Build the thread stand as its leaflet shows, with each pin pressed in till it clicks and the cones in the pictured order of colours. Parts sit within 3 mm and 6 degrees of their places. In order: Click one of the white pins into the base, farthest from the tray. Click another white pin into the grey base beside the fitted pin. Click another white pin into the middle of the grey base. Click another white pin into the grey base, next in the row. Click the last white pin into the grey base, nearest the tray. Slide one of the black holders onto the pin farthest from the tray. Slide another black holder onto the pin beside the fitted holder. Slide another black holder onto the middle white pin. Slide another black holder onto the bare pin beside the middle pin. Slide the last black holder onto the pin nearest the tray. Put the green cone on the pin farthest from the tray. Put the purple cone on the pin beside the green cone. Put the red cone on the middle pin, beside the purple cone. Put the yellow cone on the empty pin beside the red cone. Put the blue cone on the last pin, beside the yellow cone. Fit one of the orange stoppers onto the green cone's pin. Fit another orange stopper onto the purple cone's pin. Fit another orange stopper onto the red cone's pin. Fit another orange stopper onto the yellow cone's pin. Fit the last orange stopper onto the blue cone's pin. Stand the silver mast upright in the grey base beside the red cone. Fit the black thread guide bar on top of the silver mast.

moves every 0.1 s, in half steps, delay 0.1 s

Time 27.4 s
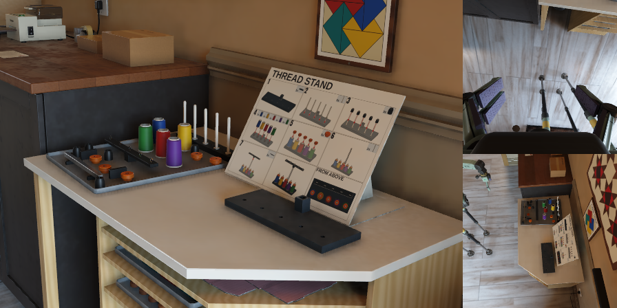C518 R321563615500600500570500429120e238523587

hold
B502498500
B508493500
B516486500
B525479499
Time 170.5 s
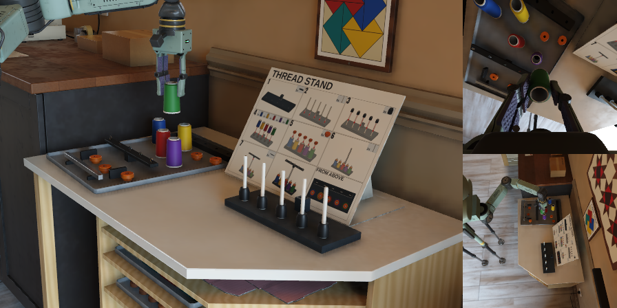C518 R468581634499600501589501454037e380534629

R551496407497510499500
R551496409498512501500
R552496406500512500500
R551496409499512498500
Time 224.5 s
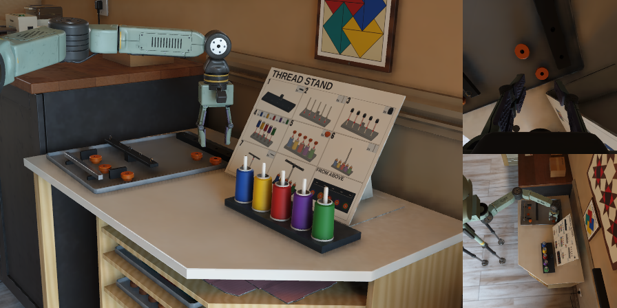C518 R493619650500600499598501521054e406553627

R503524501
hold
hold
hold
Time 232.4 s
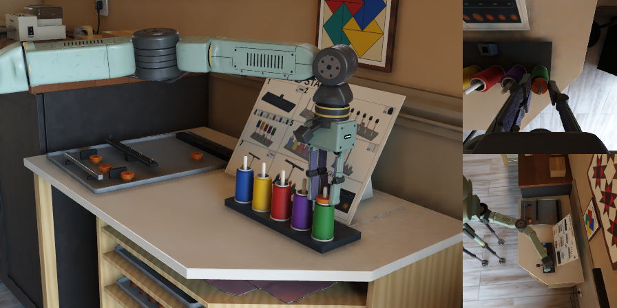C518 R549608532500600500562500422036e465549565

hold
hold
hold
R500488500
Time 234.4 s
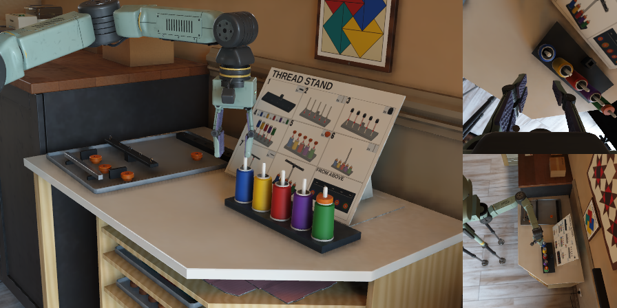C518 R501598569501600500599499488048e424538617

R430518555499464503500
R430518555500464500500
R433516552500464500500
R430518555499462503500
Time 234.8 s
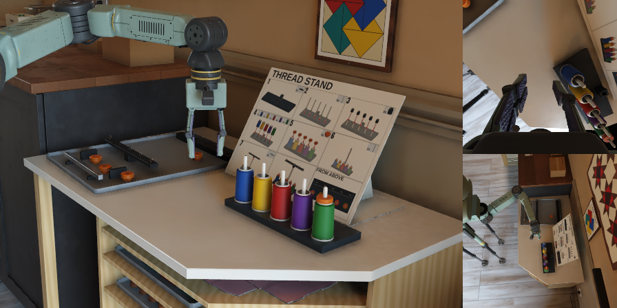C518 R485602581501600500599499516048e406538625

R432518554499464503500
R432518554501464502500
R430516553501464502500
R430516553500464500500
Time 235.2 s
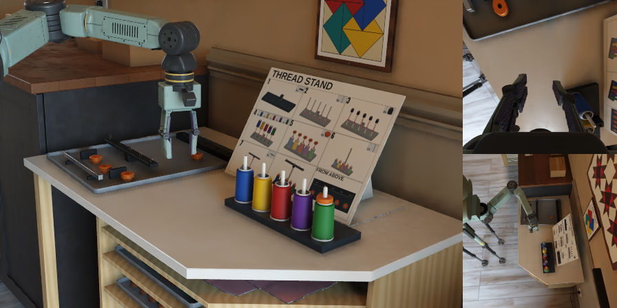C518 R470605593500600500590500543048e388539630

R431516553500466500500
R430518555501466502500
R428518559501466502500
R424522560498470501500
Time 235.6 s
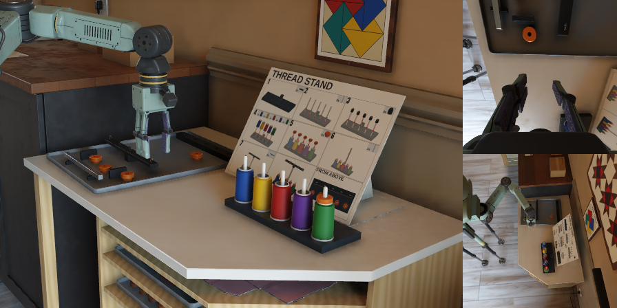C518 R454609605500600500576499565048e368539630

R423528558498476501500
R435536551501484502500
R456544535501492502500
R474546520
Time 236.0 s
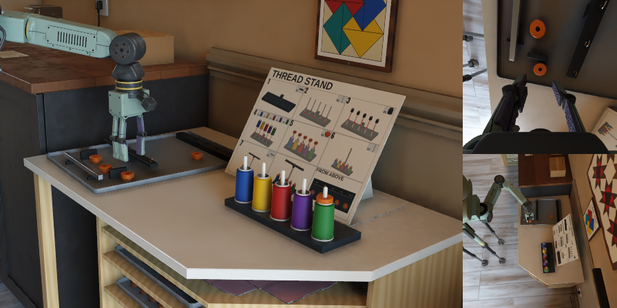C518 R440617615500600500567500574048e352543627

R491538509
R498526501
hold
hold
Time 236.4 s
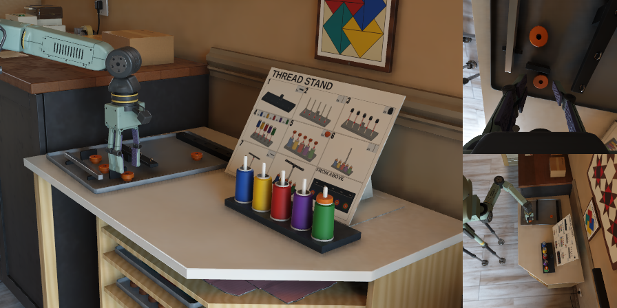C518 R439623616500600500567500575048e351546627

hold
hold
hold
R500512504
R501524506
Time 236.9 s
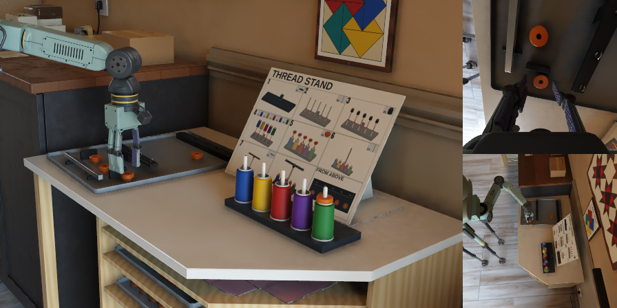C518 R439624617500600500567500575048e351546627

R502524504
R501518502
R498510501
hold
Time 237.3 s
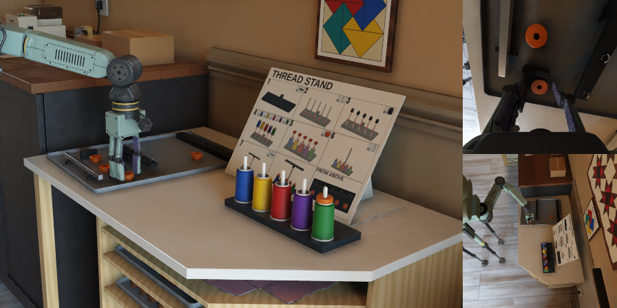C518 R439628617500600500567500575048e352548628

hold
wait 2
R500500500500498500460
R500500500500498500460
R500500500500500500460
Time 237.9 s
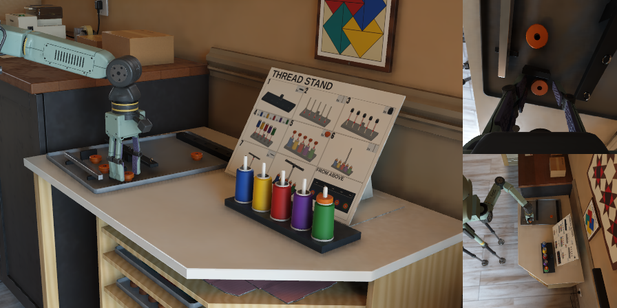C518 R439628617500600500566500575048e351548627

hold
hold
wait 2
R500500500500500500460
R500500500500500500465
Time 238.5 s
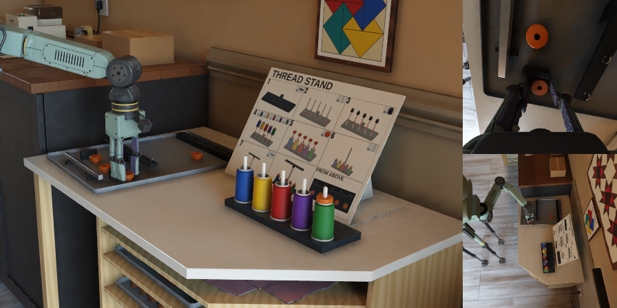C518 R439628617500600500566500575030e351548627

hold
hold
hold
R504486498
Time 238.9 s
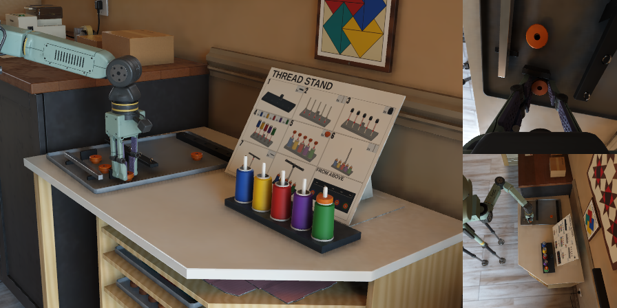C518 R439628617500600500566500575029e351548627

R506464495e500492500
R523448483500506500500e521482504
R548444465500514500500
R568448450500522500500
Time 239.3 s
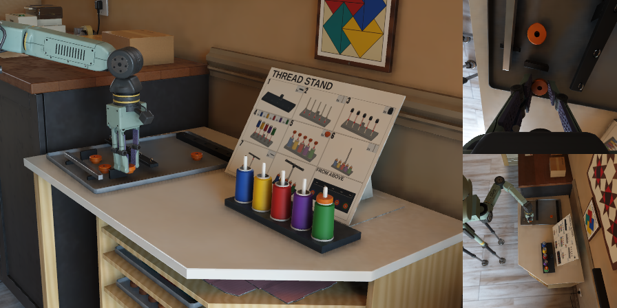C518 R443620615500600500569500573029e357544628

R575460447500528500500
R573468448500534500500
R569472449500538500500
R564474452499538498500
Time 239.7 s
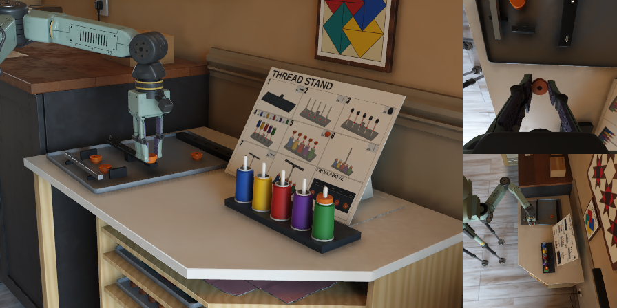C518 R459611603499600500584500555029e376541630

R563476454499536498500
R563476454500536500500
R565474454500538500500
R565474454499538498500
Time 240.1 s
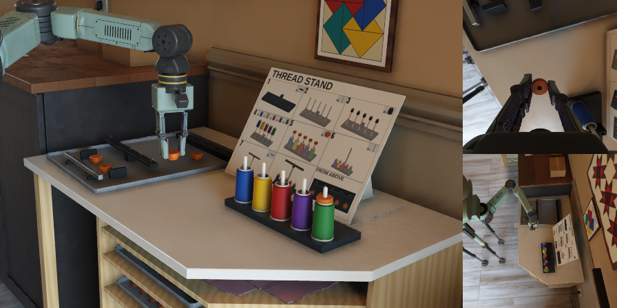C518 R473605593500600500596500529029e393539629

R561476455499536498500
R563476454500538500500
R563474454502538499500
R565474454501536497500
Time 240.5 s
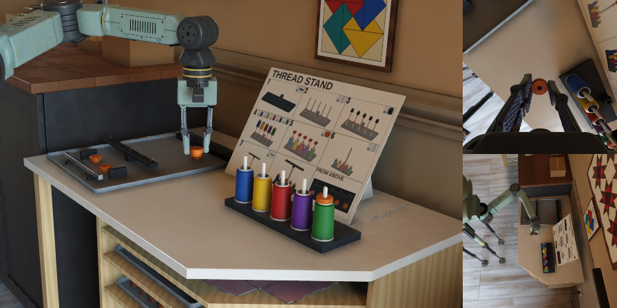C518 R488600583499600500600501500029e410538624

R563476454499536498500
R561476455500538500500
R563474454500538500500
R565474454499536498500
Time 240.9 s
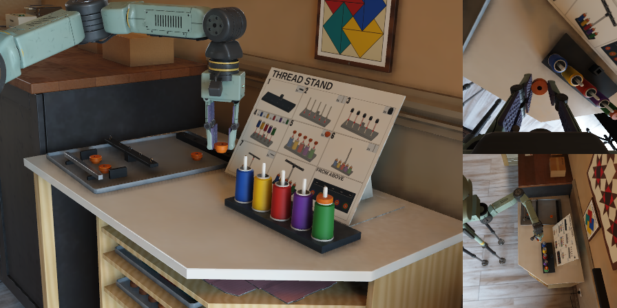C518 R501594573499600500596501472029e425537616

R564474452499538498500
R562476453501538497500
R563474454501536497500
R567474453501536497500
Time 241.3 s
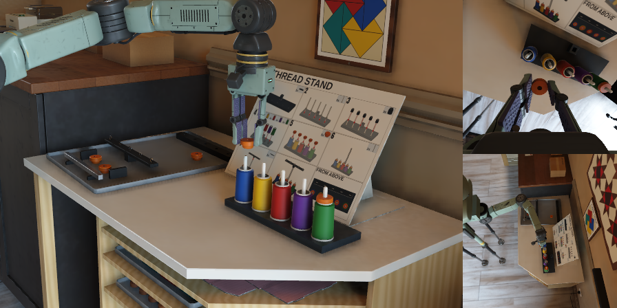C518 R516588562500600500584500445029e439536605

R571472448500536500500
R573476448500532500500
R574480445501524497500
R564496452501516497500
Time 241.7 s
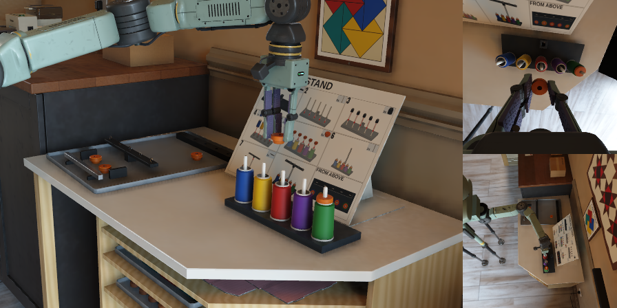C518 R531583551499600500567500426029e453535587

R548522465501510497500
R528538483
R513540494
R503526501
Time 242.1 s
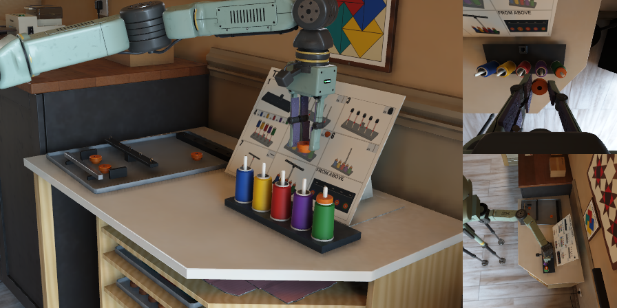C518 R541587544500600500562500422029e458538579

R498512501
hold
hold
hold
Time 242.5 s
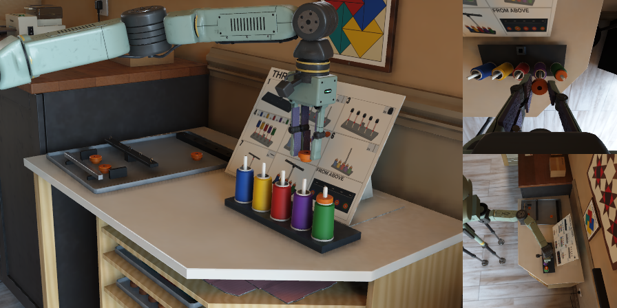C518 R540590544500600500562500422029e458539580

hold
R499518498
R498536495
R498540495
R499530498
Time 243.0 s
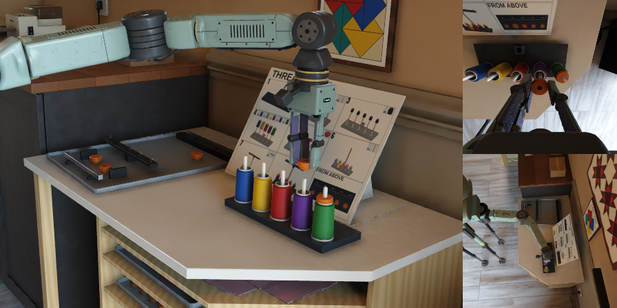C518 R540596544500600500562500422029e458542581

R500526500
R498526501
R498524501
R500524500
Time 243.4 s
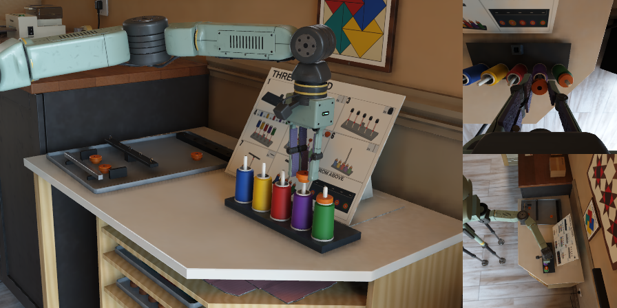C518 R540601544500600500562500422029e458545582

R500524500
R500524500
R500522500
R500520500
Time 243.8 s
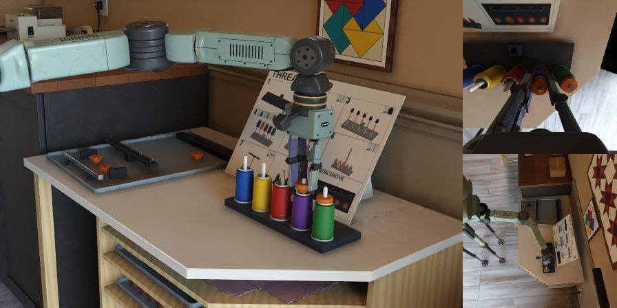C518 R540607544500600500562500422029e458547582

R500514500
hold
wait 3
R498502501500500500519
hold
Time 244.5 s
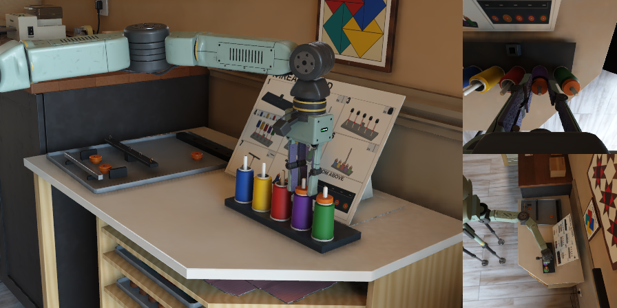C518 R540608544500600500562500422029e458548582

hold
hold
hold
hold
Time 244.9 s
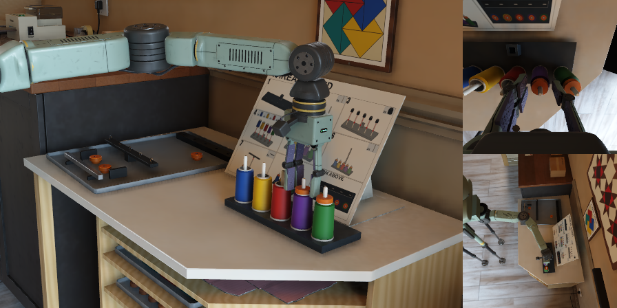C518 R540608544500600500562500422048e458548582

R501488502
R501466502
R496444511
R486430524500498500500
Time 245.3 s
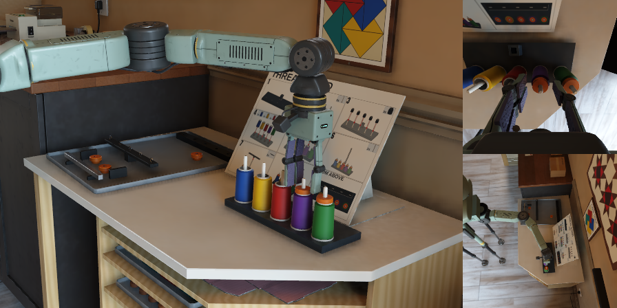C518 R540604544500600500562500422048e457545583

R475432546500496500500
R465454568500494500500
R459478584499492503500
R456498592499490503500
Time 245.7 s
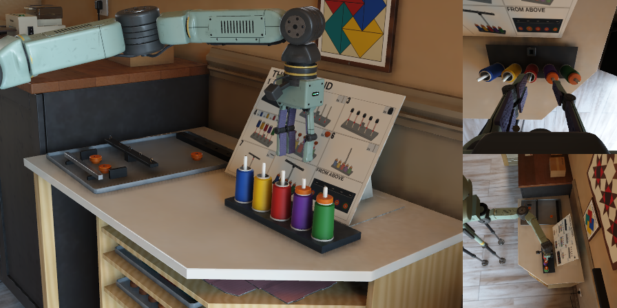C518 R533591556501600500565500424048e449539594

R455510590500490500500
R454518593500490500500
R455520590501490502500
R455522590501488502500
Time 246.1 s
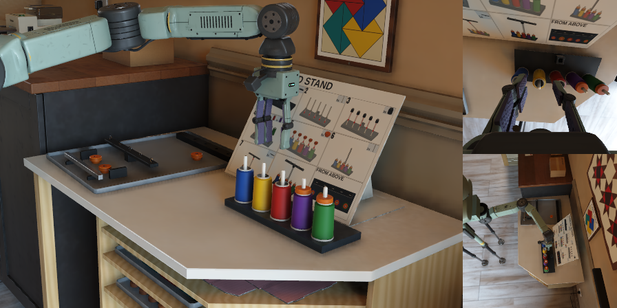C518 R523594576501600500571499429048e436540608

R457520589500488500500
R454522593500490500500
R454522588499490503500
R455520590499488503500
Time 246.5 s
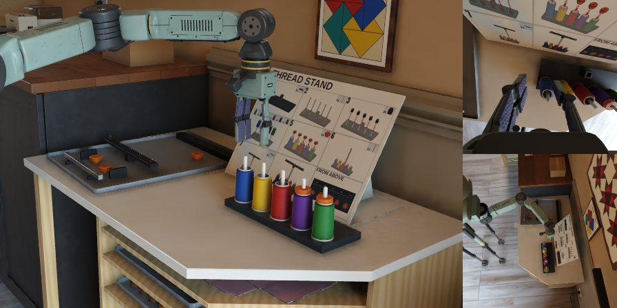C518 R513598596501600500577499436048e423542618

R454520593500488500500
R455520590500490500500
R455520590501490502500
R455522590501488502500
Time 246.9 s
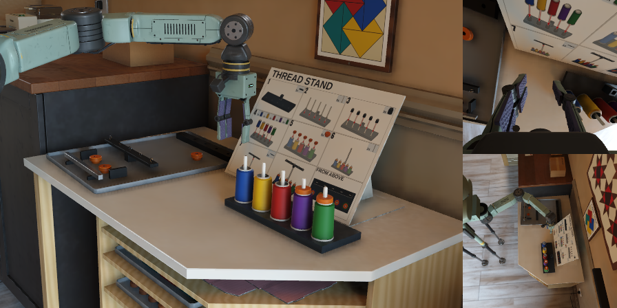C518 R503603616500600499582499442048e411545624

R455522590502488499500
R454520593502490499500
R455520590500490500500
R453520591500490500500
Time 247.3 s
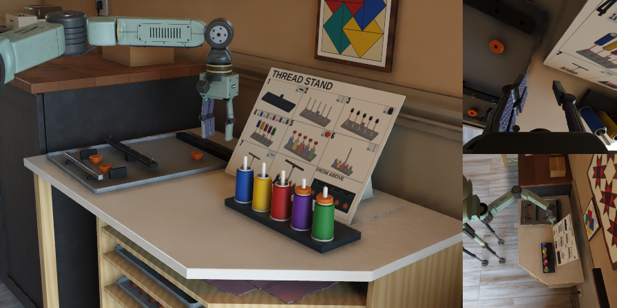C518 R493607637500600500586500449048e401547628

R454524588500492500500
R459528584501494502500
R466538572503494501500
R476546548
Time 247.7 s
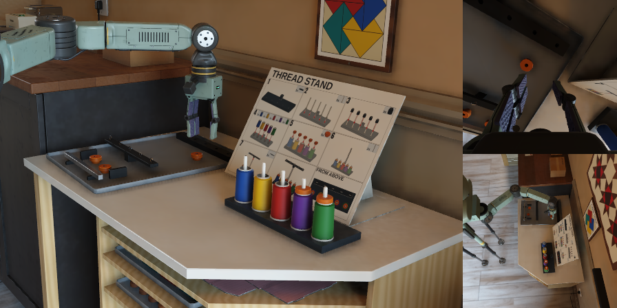C518 R483613656500600500589500455048e396551630

R485546526
R494538511
R501524502500500500500
R500510500
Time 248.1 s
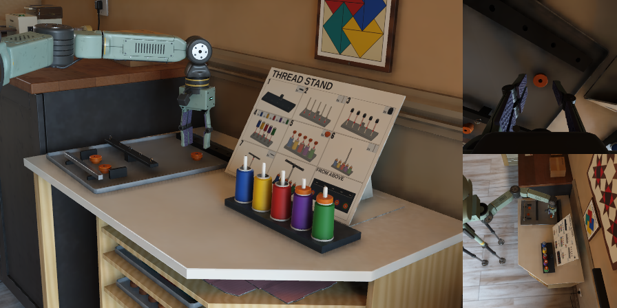C518 R480623661500600500590500455048e396555630

hold
hold
hold
hold
R502510499
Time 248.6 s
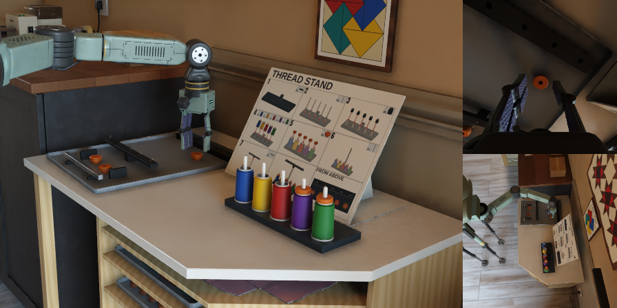C518 R480623661500600500590500456048e395555630

R502522499
R500524500
R500518500
hold
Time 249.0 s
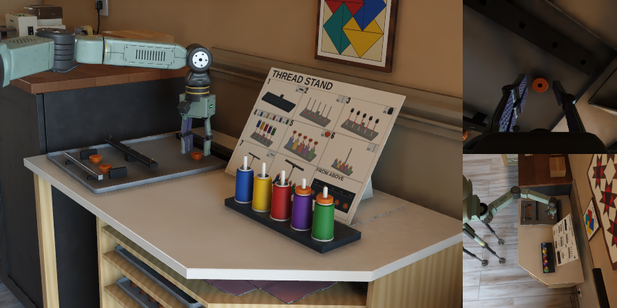C518 R480627661500600500590500456048e396557630

R500504500
hold
hold
hold
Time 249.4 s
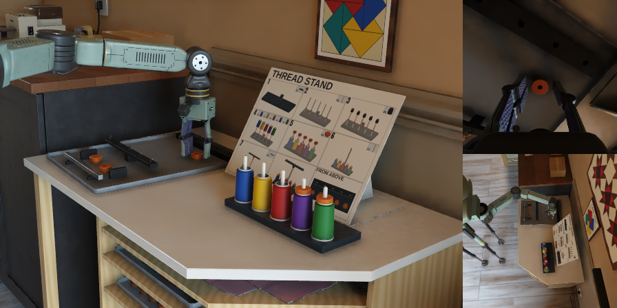C518 R480628661500600500590500456048e396558630

R500498500500500500460
R500498500500500500460
R500500500500500500460
R500500500500500500460e500508500
R500500500500500500463
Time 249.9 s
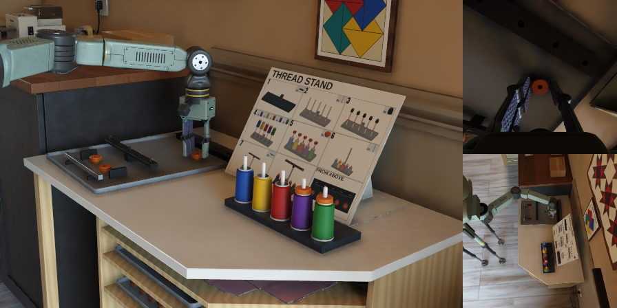C518 R480628661500600500590500455030e396558630

hold
hold
hold
R501488497
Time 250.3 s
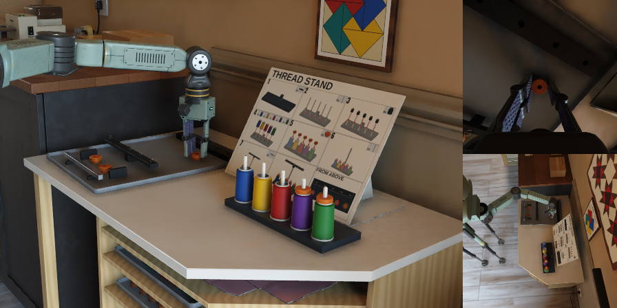C518 R480628661500600500590500456029e396559630

R503466492
R513446475500502500500
R525438447500504500500
R536446425500506500500
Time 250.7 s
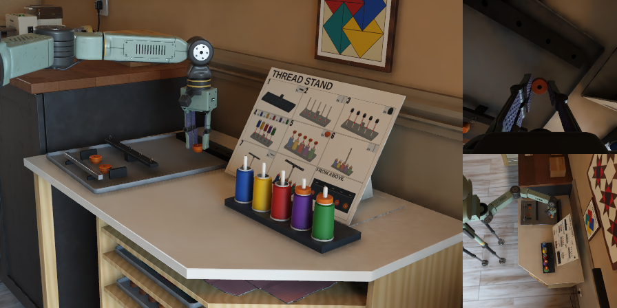C518 R483618655500600500589500454029e396553630

R541454411498510501500
R542462409498512501500
R546464407500512500500
R544464408500512500500
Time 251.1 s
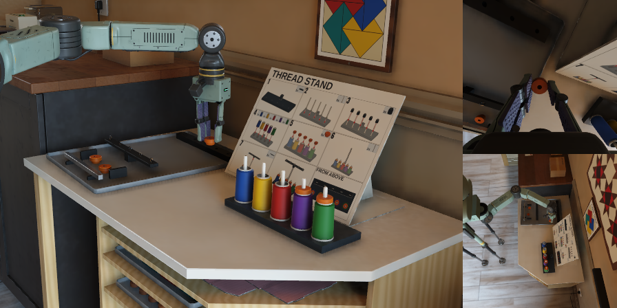C518 R493609635500600501585500447029e403548628

R544464408498512501500
R545464405498514501500
R544466408500514500500
R544464408500514500500
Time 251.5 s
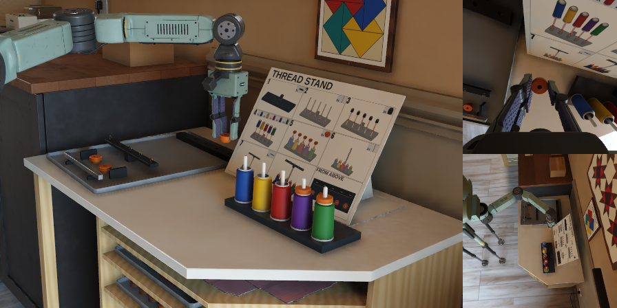C518 R503601614500600500579500439029e413544624

R545464405498514501500
R546464407497512499500
R544464408499512498500
R545464405500514500500
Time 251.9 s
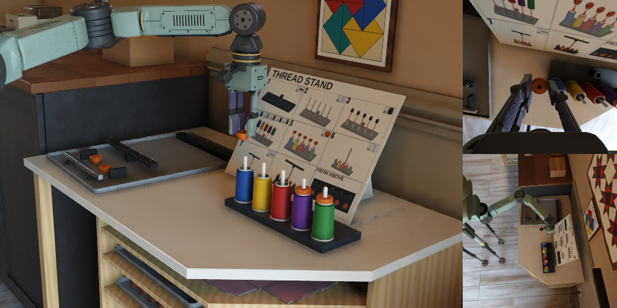C518 R513593594500600500573500431029e426539616

R544464408500514500500
R544464408500512500500
R544464408499512498500
R544468408499510498500
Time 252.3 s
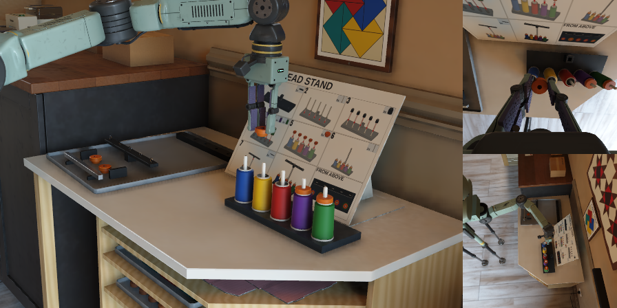C518 R523584573500600500565500424029e439535605

R540476414500508500500
R534496428
R525520447499502498500
R516536471
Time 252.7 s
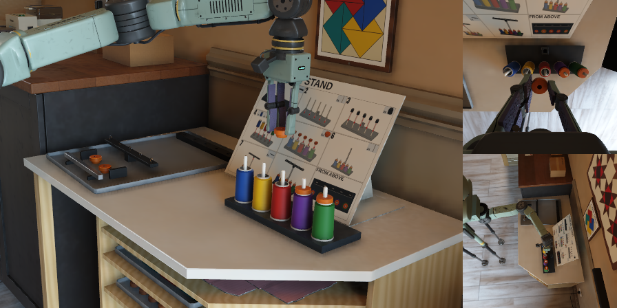C518 R530583557500600500562500422029e449535594

R507538490
R500526500
R498510501
hold
